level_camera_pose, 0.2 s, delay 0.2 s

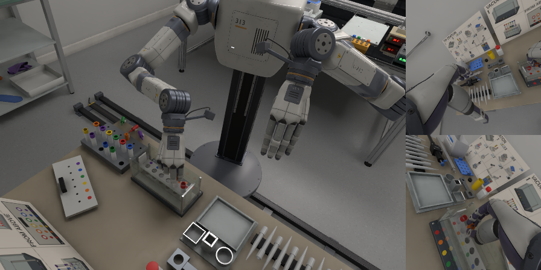R -18 682 502, -1 100 -7, 2 -7 -100, 7, tips 15 34 124, 24 55 126, 6 58 125, -10 43 56, -22 42 51. L 210 463 476, 0 100 0, 37 0 93, 96, tips 15 12 123, 21 -106 124, 4 -106 125, -13 -107 122, -28 -104 102. Camera 1593, 6 71 70, 100 -9 0
R495670376499600493502493400007t500500500i500500500m500500500r500500500l500500500 L553616369500600500537500593096t500500500i500500500m500500500r500500500l500500500

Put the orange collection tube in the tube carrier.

R495673376500600493502493400000t501512496i499494498m500494497l501499501
